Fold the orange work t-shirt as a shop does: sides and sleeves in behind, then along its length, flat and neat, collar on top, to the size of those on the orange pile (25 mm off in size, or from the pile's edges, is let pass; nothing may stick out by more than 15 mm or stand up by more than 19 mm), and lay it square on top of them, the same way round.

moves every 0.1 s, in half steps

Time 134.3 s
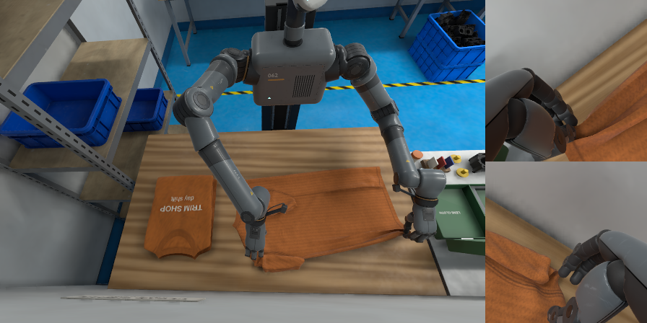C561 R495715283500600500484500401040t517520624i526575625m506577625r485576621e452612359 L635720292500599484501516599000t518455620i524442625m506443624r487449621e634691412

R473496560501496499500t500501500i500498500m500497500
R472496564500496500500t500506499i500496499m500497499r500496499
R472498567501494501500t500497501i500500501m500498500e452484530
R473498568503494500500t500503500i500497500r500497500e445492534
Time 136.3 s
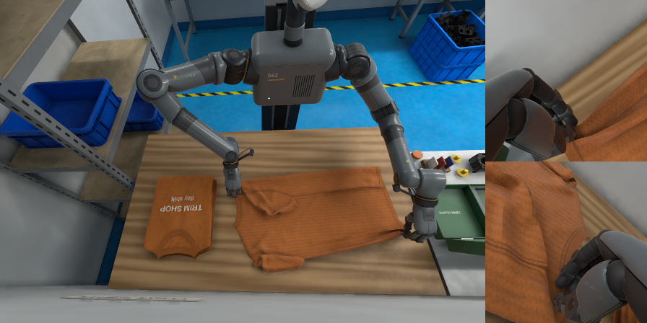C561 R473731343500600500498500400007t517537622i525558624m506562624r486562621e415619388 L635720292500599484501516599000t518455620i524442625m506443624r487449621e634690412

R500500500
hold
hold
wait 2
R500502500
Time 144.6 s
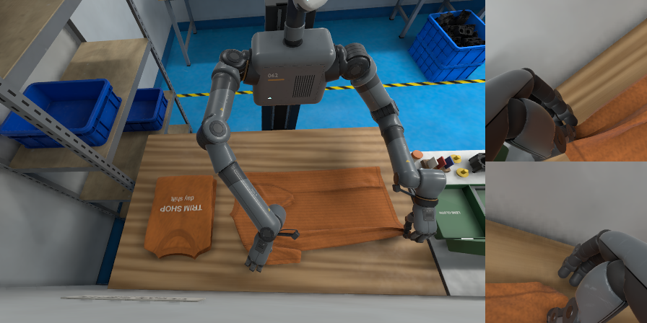C561 R497730270495599491448490415039t517519624i526574625m506575625r485575621e463639354 L636720292500599484501516599000t518455620i524442625m506443624r487449621e634691412

hold
hold
hold
R500500500
hold
R500502500
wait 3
R500500497
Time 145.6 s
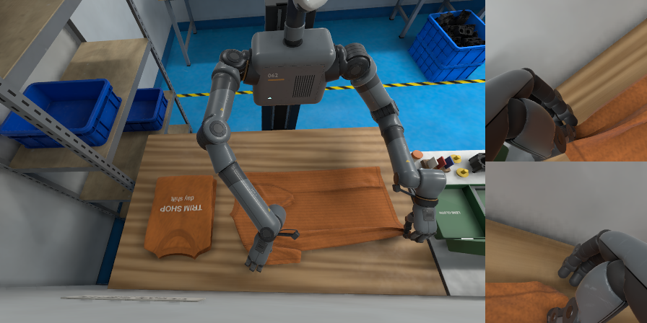C561 R497730269495599491448490415039t517519624i526574625m506575625r485575621e463639354 L636720292500599484501516599000t518455620i524442625m506443624r487449621e634691412

R503502494
R503502492500498500500
R503500492500496500500t501500500
R503500492500496500500
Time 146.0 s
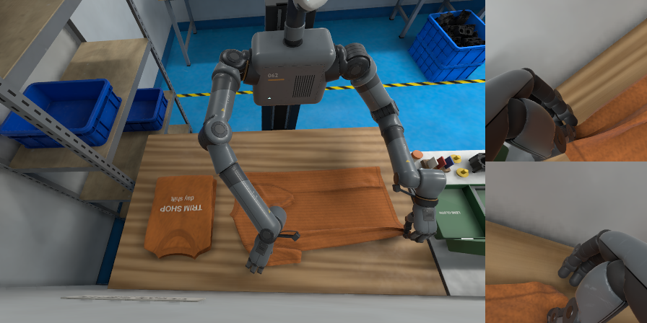C561 R498730268495599491450490414039t516519624i526574625m506575625r485575621e464640353 L636720292500599484501516599000t518455620i524442625m506443624r487449621e634691412

R502500490499496501500
R503502489499494501500
R503502489500494500500
R503500489500494500500
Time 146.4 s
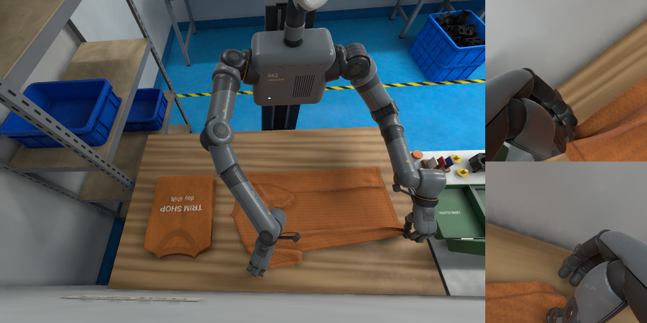C561 R498730266495599491453489413040t517519624i526574625m506575625r485575621e465641353 L636720292500599484501516599000t518455620i524442625m506443624r487449621e634691412

R505500487500494500500
R505500487500494500500
R505500487500494500500
R505500487499494499500
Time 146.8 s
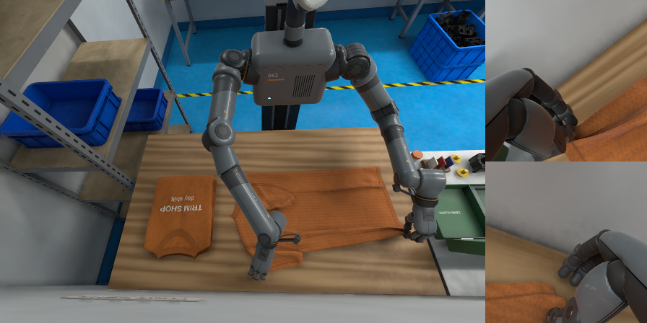C561 R499730263495599491457489410040t517519624i526574625m506575625r485575621e467642353 L636720292500599484501516599000t518455620i524442625m506443624r487449621e634691412

R506502489499494499500
R503502489500494500500
R505500487500494500500
R503500486500496500500
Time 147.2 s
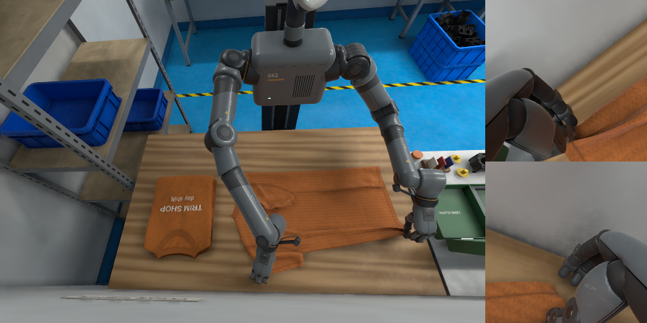C561 R500731260496599490461490408040t517519624i526574625m506575625r485575621e468644353 L636720292500599484501516599000t518455620i524442625m506443624r487449621e634691412

R503502489500496500500
R505502490500494500500
R505500490500494500500
R503500492500496500500
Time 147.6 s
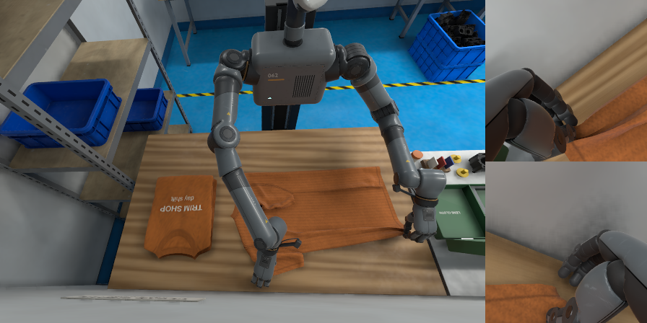C561 R501731258496599491465490407040t517519624i526574625m506575625r485575621e470646353 L636720292500599484501516599000t518455620i524442625m506443624r487449621e634691412

R503500492497496500500
R503500492499496499500
R502502493500496500500
hold
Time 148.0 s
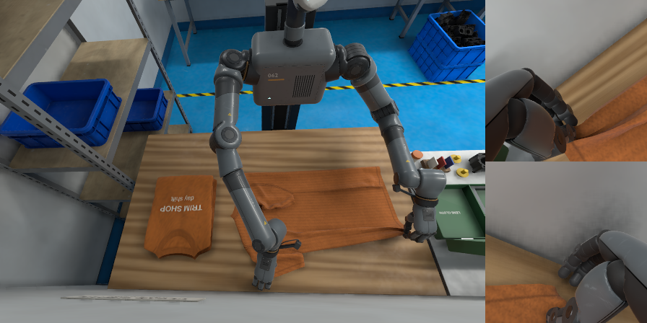C561 R502731256497599490468490406040t517519624i526574625m506575625r485575621e471647354 L636720292500599484501516599000t518455620i524442625m506443624r487449621e634691412

Rt499500500
hold
hold
R500500500504496499500t500501500i500499500m500499500r500499500
R503500500509488498500r500497500
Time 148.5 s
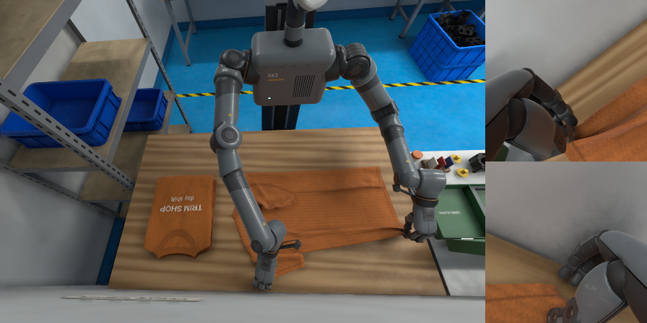C561 R502731256497600491469491405039t517519624i526574625m506574625r485575621e471647354 L636720292500599484501516599000t518455620i524442625m506443624r487449621e634691412

R503502500510484496500t500502500r500498500
R501502499510484496500t500501500i500499500m500499500r500498500
R501500499511484498500t500501500r500501500
R503502500510486499500r500501500
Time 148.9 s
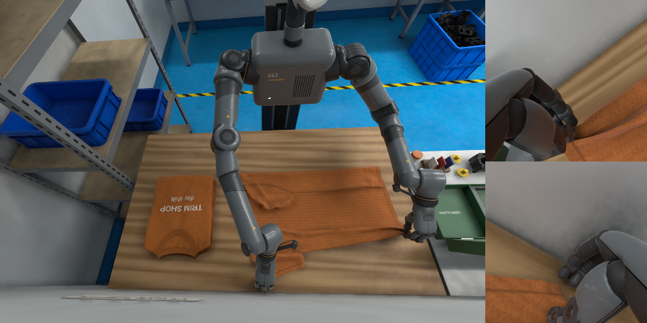C561 R503732256500600500482500402037t517520624i526573625m506573625r485573621e471650354 L636720292500599484501516599000t518455620i524442625m506443624r487449621e634691412

R503502500504492499500r500501500
hold
R500500500500500500500r500499500
hold
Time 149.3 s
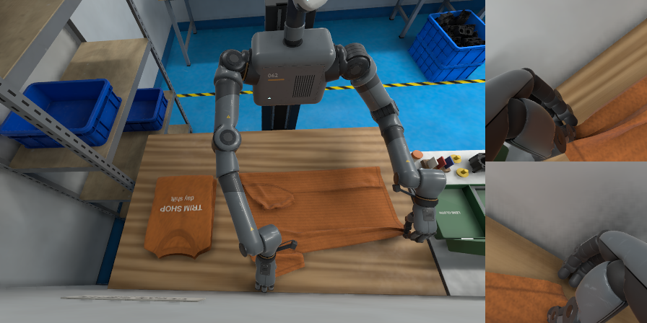C561 R503732256500600502484502401036t517520624i526573625m506573625r485573621e471651354 L636720292500599484501516599000t518455620i524442625m506443624r487449621e634691412

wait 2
R500502500
R500504500
R501506501
R500506500
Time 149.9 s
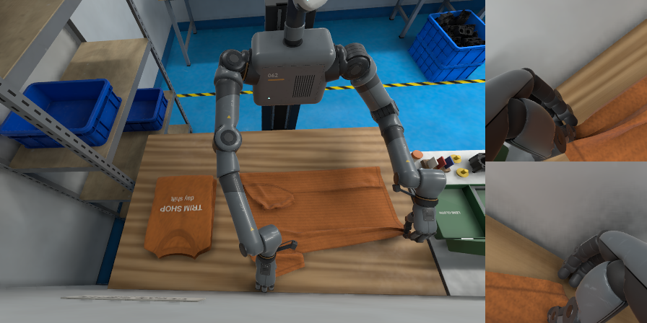C561 R503732256500600502484502401036t517520624i526573625m506573625r485573621e472652354 L636720292500599484501516599000t518455620i524442625m506443624r487449621e634691412

R499508501
hold
hold
Rt501500500m500500499
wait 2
R500508500t501502500i500498499r500496500
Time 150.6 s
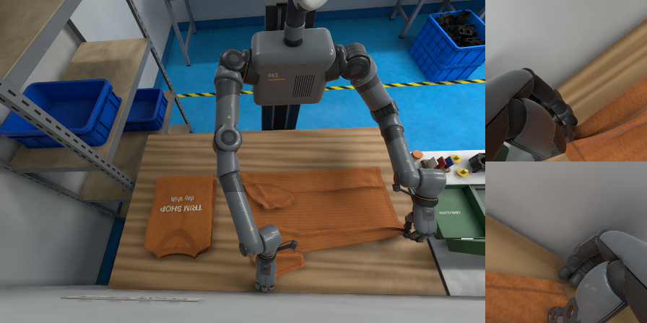C561 R503733256500600501484501401036t516520623i526573625m506573624r485573621e472652355 L636720292500599484501516599000t518455620i524442625m506443624r487449621e634691412

Rt501508499i500495499m500498500r501494500
R499508499t502518496i499490498m500495499
Rt503530491i499484496m500492498
Rt500498501i500501501m500500501r500501500
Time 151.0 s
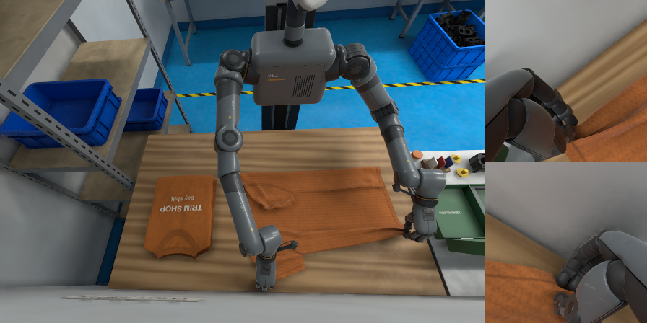C561 R503733256500600502485502401006t518541619i525560622m506567623r486567621e473652355 L636720292500599484501516599000t518455620i524442625m506443624r487449621e634691412

Rt499494502i500503501m500501501r500498500
R500504500t500498502i500500501m500499501r500495500
R499508499t500505499
Rt500505499
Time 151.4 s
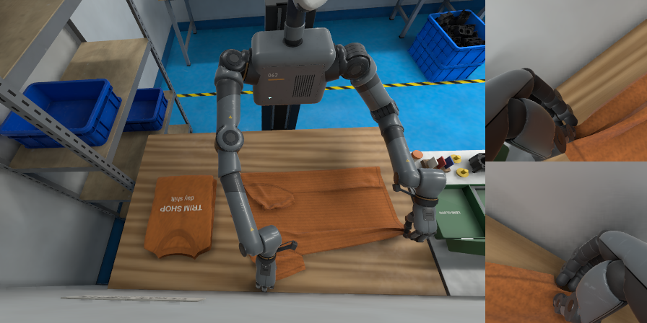C561 R503733255500600501484501401010t518537621i525561623m506566624r486563621e473653355 L636720292500599483501517599000t518455620i524442625m506443624r487449621e634691412

Rt500501500m500498500r500497500
R500508500
R499508499t500499501
Rt501506499i500496500m500497500r500499500
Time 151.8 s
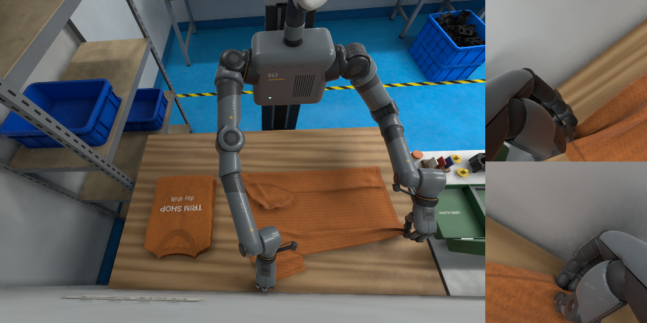C561 R503733255500600501484501401009t517537621i525560623m506564624r486561621e474653355 L636720292500599483501517599000t518455620i524442625m506443624r487449621e634691412

R499508499t502513496i499492498m500495499r500499500
Rt503523490i499486495m500492497r500498500
R499508499m500493497r500497500
Rt503521489i499486494m500494498
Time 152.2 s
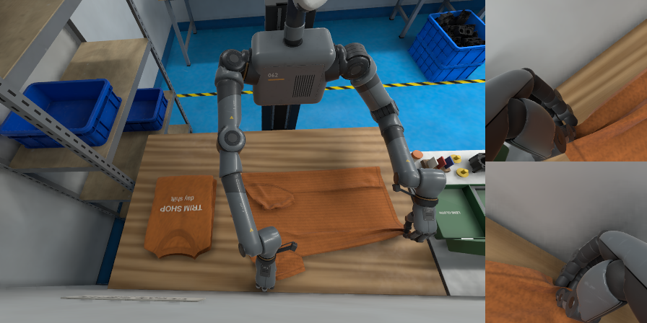C561 R503733255500600501484501401000t517543620i524557623m506559622r486558621e475653355 L636720292500599483501517599000t518455620i524442625m506443624r487449621e634691412

R499506499t503520490r500498500
R497508497t504526486i499482493m500493498r500498500
R497508497t505527485i498481492m500492497
Rt505528484i498481492m500492497r500498500
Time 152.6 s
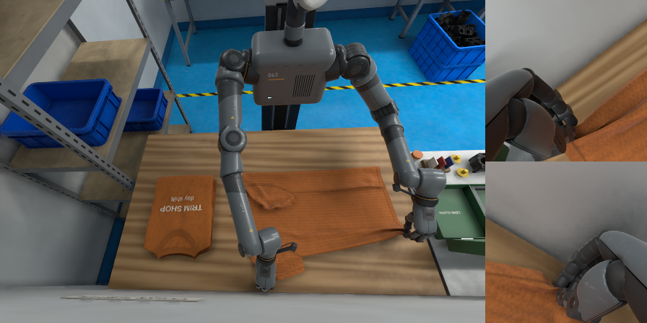C561 R503733254501600501484501401000t517543620i524556623m506557622r487556621e476654355 L636720292500599483501517599000t518455620i524442625m506443624r487449621e634691412

R499508499t505529484i498480491m500492497r500498500
Rm500491497
Rt506530483i498480491r500498500
Ri498479491m500491496
R497508500t506531483m500491496
Rt506531482i498479490m500490496r500499500
R497508500t506532482r500499500
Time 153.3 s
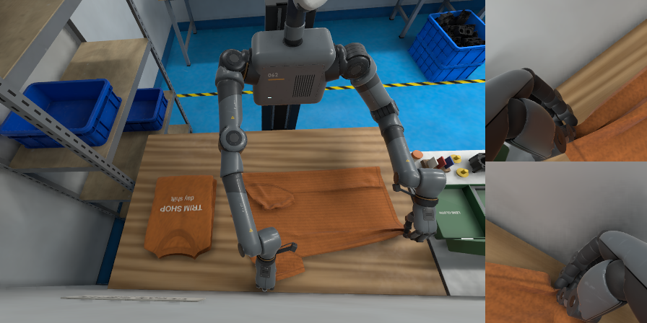C561 R503733254501600501484501401000t516543621i524555624m506556624r487552621e476654355 L636720292500599483501517599000t518455620i524442625m506443624r487449621e634691412

Ri498478489r500498500
Rm500490495
Rt506533481m500489495
R497500500
R499488501497498503500
R500476503494498503500i498477489
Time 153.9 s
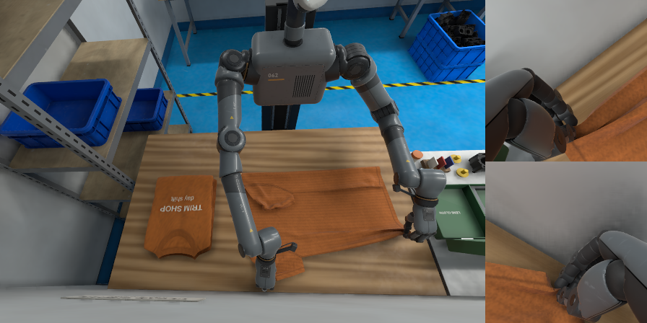C561 R503732254500600500485500401000t516544621i524556624m506557624r487551621e474652355 L636720292500599484501516599000t518455620i524442625m506443624r487449621e634691412

R500470506496498501500
R500470506496498501500
R500472506r500499500
R500474508497500500500
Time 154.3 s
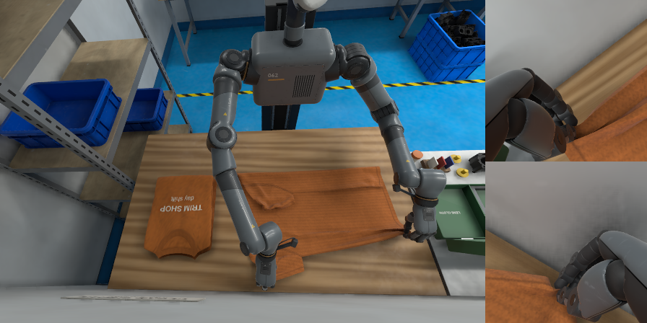C561 R503726255499600497486497401000t516544621i524555624m506557624r487551621e467646354 L636720292500599484501516599000t518455620i524442625m506443624r487449621e634691412

R500474508497500500500
R500474511497500500500
R499472514496498501500
R499474514496498501500
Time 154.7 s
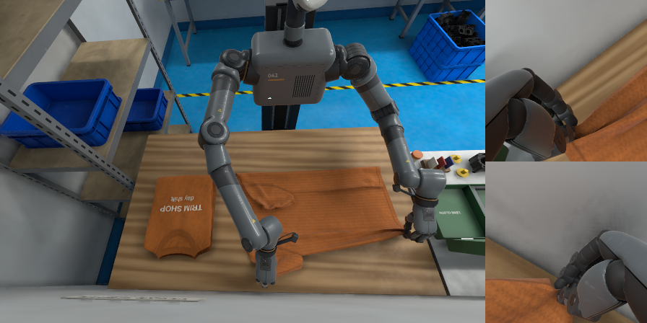C561 R503720257498600494487493401000t516544621i524555624m506557624r487550621e462640354 L636720292500599484501516599000t518455620i524442625m506443624r487449621e634691412

R499476514
R500482511497500500500
R500490506
hold
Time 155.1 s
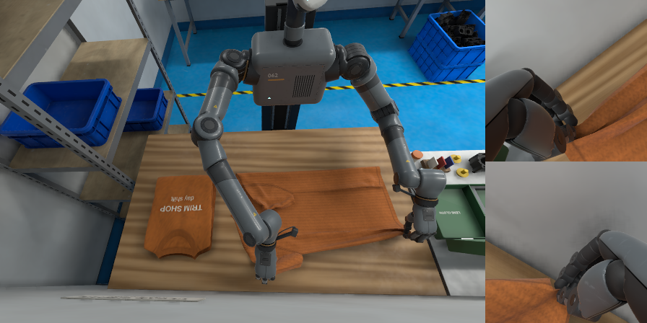C561 R503716259498600491487491401000t516544621i524555624m506557624r487550621e458636354 L636720292500599484501516599000t518455620i524442625m506443624r487449621e634691412

hold
hold
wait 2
R501490510 L500500500501500499500
R502480520497498500500
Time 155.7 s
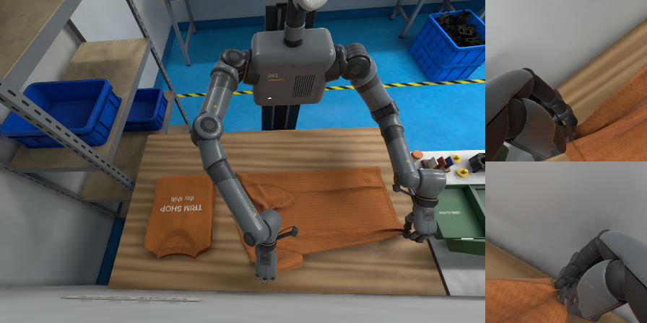C561 R503716260498600491487491401000t516544621i524555624m506557624r487550621e458635355 L636720292500599484501516599000t518455620i524442625m506443624r487449621e634690412

R500474524494498500500
R500472527494498500500 L501498501
R500474527
R500476530496500501500
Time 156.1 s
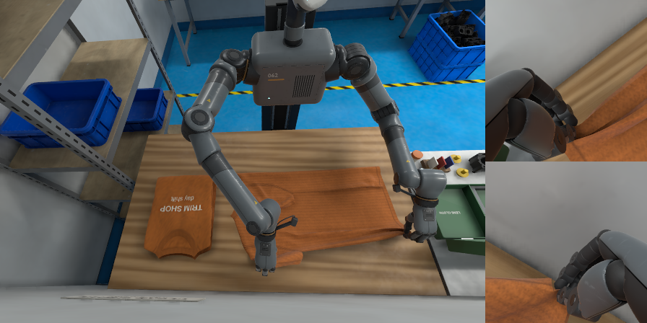C561 R503710265499599488489488401000t516544621i524555624m506557624r487550621e452629356 L636720292500599484501516599000t518455620i524442625m506443624r487449621e634690412

R501478531496500501500
R500480533496498501500
R499480534496498501500 L500496506
R500480535497498500500 L501492510497500500500
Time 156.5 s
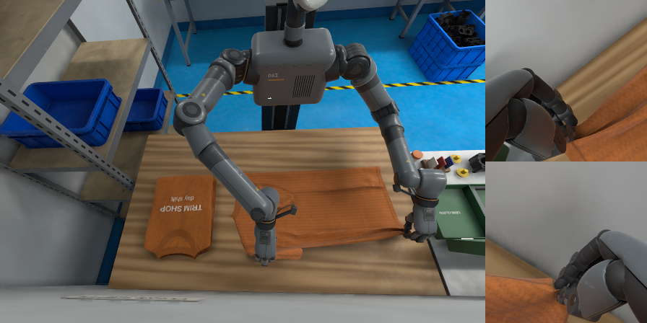C561 R503705272498599484489484402000t516544621i524555624m506557624r487550621e447624359 L636720292500599484501516599000t518455620i524442625m506443624r487449621e635690412

R501482534497498500500 L501492513496500501500
R501484537494500500500 L501492516496500501500
R500486538494500500500 L501492516494500500500
R501486540496498501500 L501494516
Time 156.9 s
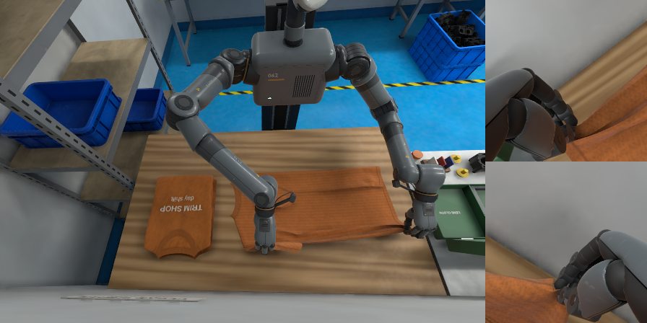C561 R503701280498598479490479403000t516544621i524555624m506557624r487550621e442620362 L636718295500598481501519598000t518455620i524442625m506443624r487449621e635691417

R501488540496498501500 L499494517496500501500
R500490541 L501494516494500500500
R500492541496500501500 L501496516
R501492540496498501500 L499498517496500501500
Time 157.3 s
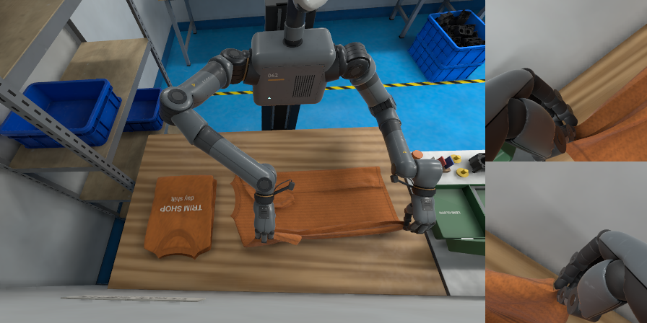C561 R504699289498597476491476403000t516544621i524555624m506557624r487550621e438617365 L636717299500597478501522597000t518455620i524442625m506443624r487449621e635692421

R500494541496498501500 L501498518496500501500
R501496543 L502498517494500500500
R501498543496500501500 L501498516
R501500543494498500500 L499500517497500500500
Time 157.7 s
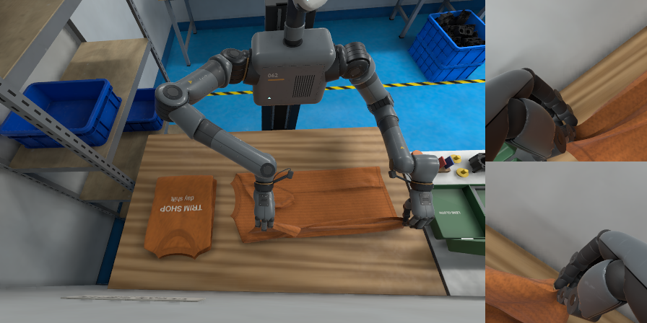C561 R504698298497596473492473404000t516544621i524555624m506557624r487550621e435616368 L636717302500597474501526597000t518455620i524442625m506443624r487449621e634692426

R500502541494498500500 L499500517494500500500
R500504541e493494507 L501500516494500500500
R501504543497500500500e494494505 L502502517496500501500
R502506541496498501500e496498504 L502502517496500501500
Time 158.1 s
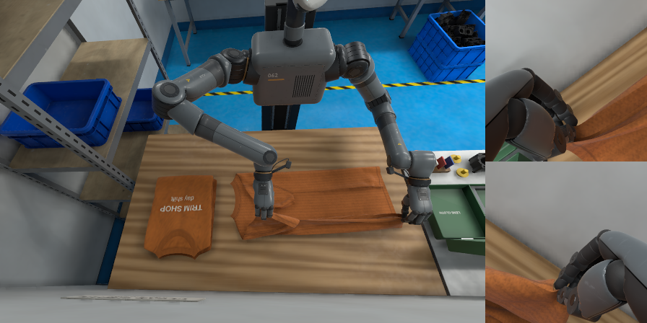C561 R504698306498595470493470405000t516544621i524555624m506557624r487550621e433615369 L636717305500596471501529596000t518455620i524442625m506443624r487449621e634693431

R501508540496498501500 L501504516494500500500
R500508538494500500500 L499504517
R500510538494500500500 L499504517497500500500
R500512538496498501500 L501504516494500500500
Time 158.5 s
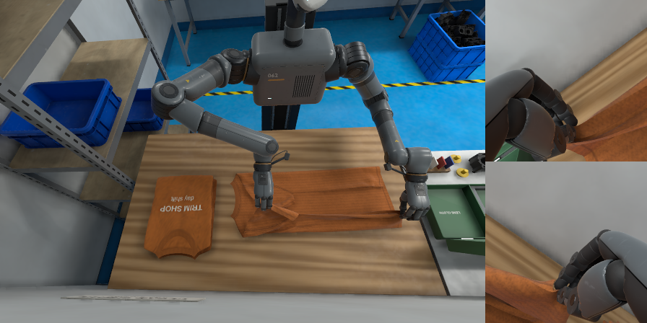C561 R504700316498594465494465406000t516544621i524555624m506557624r487550621e432616370 L636718309500595468501532595000t518455620i524442625m506443624r487449621e632694436

R501514537496498501500 L501504513
R500514535 L501506513496500501500
R501516534496500501500 L501508513496500501500
R500518533494498500500 L499508514494500500500
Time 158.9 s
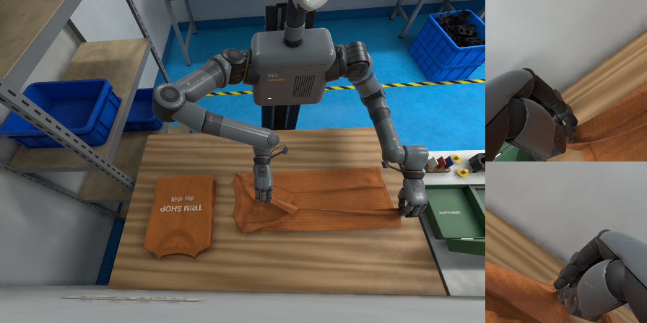C561 R504703323498593463495463407000t516544621i524555624m506557624r487550621e432619369 L636719312499593464501536593000t517455620i524442625m506443624r487449621e631694441

R500518533494498500500 L501508513
R500520533e509512489 L501510513497500500500
R502522528496500501500e536490475 L500510511494500500500
R500522524494500500500e561466466 L500508511
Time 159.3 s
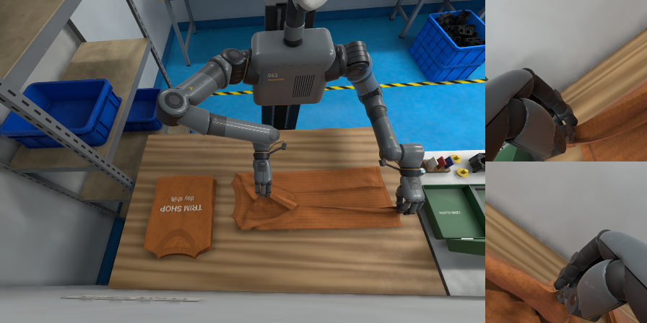C561 R504708330498591459496459409000t516544621i524555624m506557624r487550621e436620366 L636721315500592461501539592000t517455620i524442625m506443624r487449621e629695445

R499512514e549470477 L501506507497500500500
Re516488494
hold
hold
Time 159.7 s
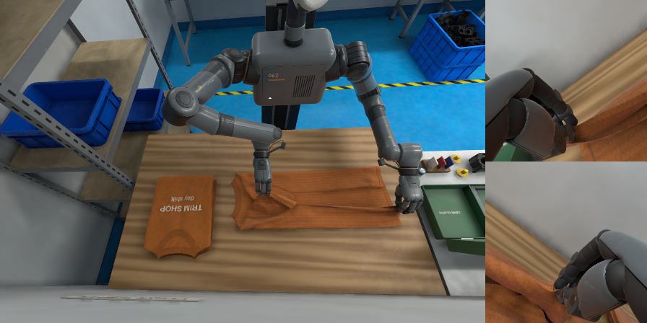C561 R504710332498590457496457410000t516544621i524555624m506557624r487550621e442616363 L636722316500591459501541591000t517455620i524442625m506443624r487449621e628695446

hold
hold
hold
hold
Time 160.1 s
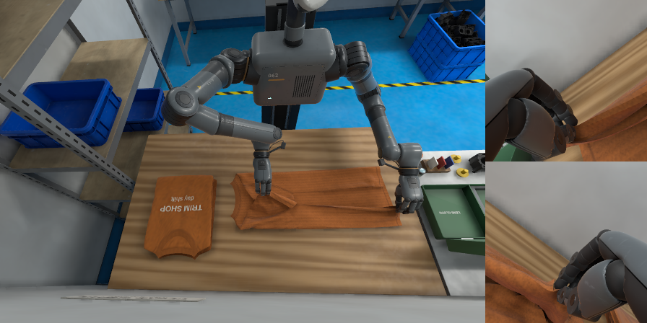C561 R504710332498590457496457410000t516544621i524555624m506557624r487550621e442616363 L636722316500591459501541591000t517455620i524442625m506443624r487449621e628695446

hold
hold
hold
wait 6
R501508507500498500500e517496492 L500506503
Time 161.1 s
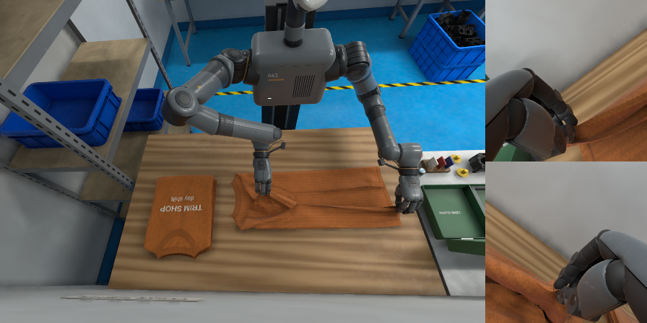C561 R504710332498590457496457410000t516544621i524555624m506557624r487550621e442616363 L636722316500591459501541591000t517455620i524442625m506443624r487449621e628695446

R501516513e539486483 L501512507
R501522516499496501500e553484478 L501516510501500501500
R499526517501496501500e557486480 L501516510
R498528515501498501500e556494481 L501516507
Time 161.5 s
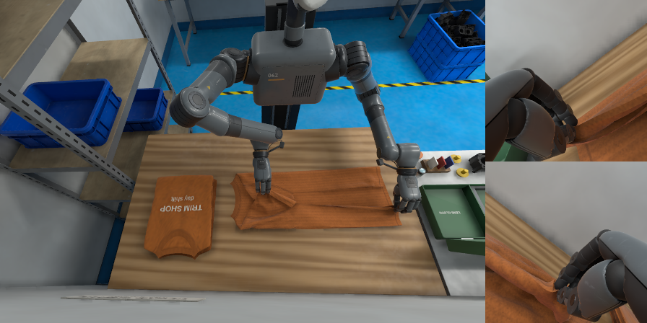C561 R504714335499591458499458409000t516544621i524555624m506557624r487550621e452614359 L636725317499592460501540592000t517455620i524442625m506443624r487449621e627695447

R499526514e549502482 L500514506
R501526513503500500500e535510487 L500514503503500500500
R501526510506500500500e514512492 L500512503506500500500
R500526508508500500500e502512496 L501510501508500500500
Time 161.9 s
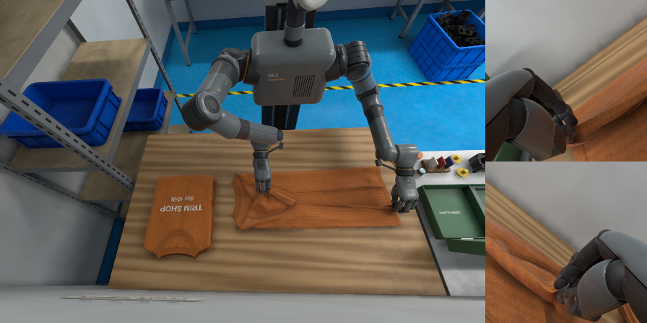C561 R504719338499591459499459409000t516544621i524555624m506557624r487550621e459615356 L636728318499592461501539592000t517455620i524442625m506443624r487449621e627695448

R498524507511500500500e496506498 L500508500510500499500
R498522504514500501500e496500501 L500506500513500499500
R500518503516500499500 L500506500513500499500
R500512500514500501500 L499504499511500500500
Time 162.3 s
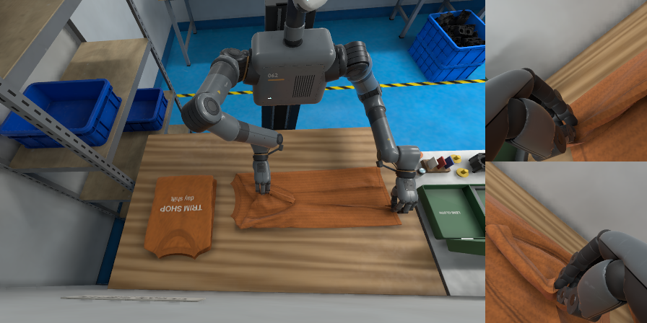C561 R504725339499595469499469405000t516544621i524555624m506557624r487550621e459616356 L636730319500595470501530595000t517455620i524442625m506443624r487449621e629694445

R500508500511500500500 L499502499508500500500
R500506500507500499500 L500500500506500500500
hold
hold
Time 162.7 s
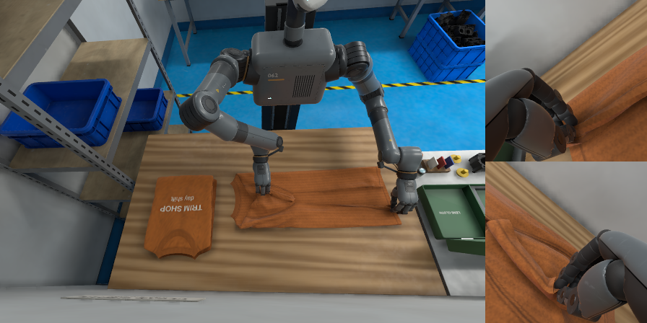C561 R504727339499597474499474403000t516544621i524555624m506557624r487550621e458615357 L636730319499597474500526597000t517455620i524442625m506443624r487449621e630694443

L500500500
R500500500501500499500 L500500500501502499500
R500500497510500499500 L500498506507502499500
R499500493518500499500 L501498513514502498500
R500500492521500500500 L501498516518500499500
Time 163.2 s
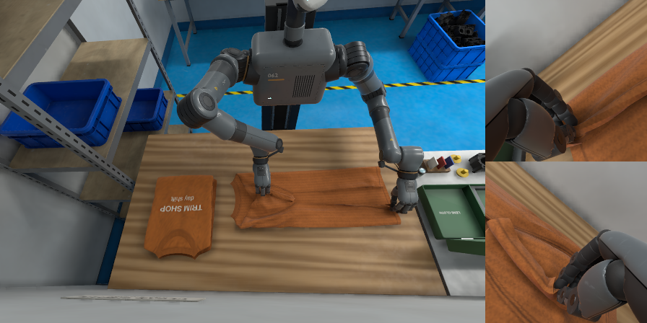C561 R504727339500598481499481402000t516544621i524555624m506557624r487550621e456612358 L636730320500598480502520598000t517455620i524442625m506443624r487449621e632692443

R500502494523500501500 L499498514521500500500
R499502496523500501500 L500500508521500500500
R500500497518500499500 L501502507520500501500t505470483
R501500501513500499500t505523488i499483492m500492496r500503500 L500502508514500501500t503479489i498519492m500509496r500498500
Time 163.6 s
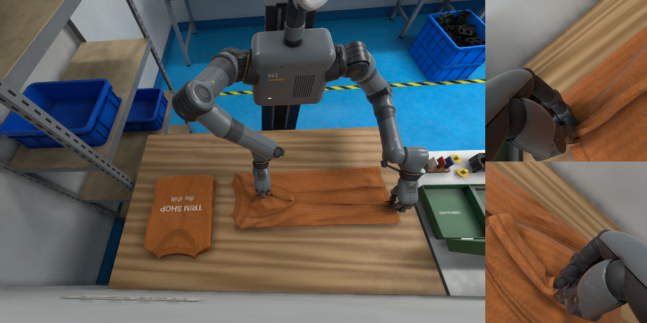C561 R504727338500600497499497400000t516544621i524555625m506557624r487550621e455608360 L636730323500600495501505600000t517455620i524442625m506443624r487449621e636690439

R503498506t502506498i500494497m500497499r499506500 L500500511510500499500t501496499i499508497m500503499r499494500
R502498509t501487502i501507500m500507500r499511500 L500500511506500500500t500514503i500495499m500494500r499489500
R502500511t501490503i500503500m500502501r499506500 L501500513t499511503i500499499m500498500r499493500
R504500516t501484502i501509500m500507500r499508500 L502500514t499517502i501492500m500492500r499491500
